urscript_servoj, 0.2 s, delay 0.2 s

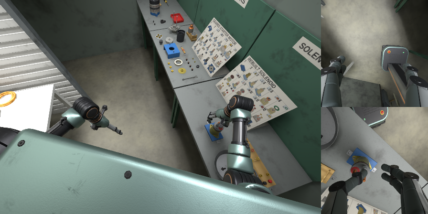R joints 13 1 87 8 -97 -72, 497 -213 946, 4 12 -99, 30 95 13, 31, tips 0 -25 146, 12 23 146, -12 23 147. L joints -27 44 123 38 -88 113, 293 359 979, 0 0 -100, 0 -100 0, 126, tips 0 75 145, 12 -74 147, -12 -74 147. Torso joints 915. Base. Camera 118 18 1660, 49 12 -86, 25 -97 0
servoj([0.2196, 0.0129, 1.5116, 0.1372, -1.6846, -1.2503]) # right
rq_move(193) # right
set_thumb([0.000, -0.025, 0.146]) # right
set_index([0.012, 0.023, 0.146]) # right
set_middle([-0.012, 0.023, 0.147]) # right
servoj([-0.4688, 0.7745, 2.1516, 0.6714, -1.5410, 1.9669]) # left
rq_move(0) # left
set_thumb([0.000, 0.075, 0.145]) # left
set_index([0.012, -0.074, 0.147]) # left
set_middle([-0.012, -0.074, 0.147]) # left
set_torso([0.915])
set_base([0.000, 0.000, 0.0000])

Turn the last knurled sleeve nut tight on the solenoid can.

servoj([0.2403, 0.0132, 1.4824, 0.1259, -1.7911, -2.1547]) # right
rq_move(192) # right
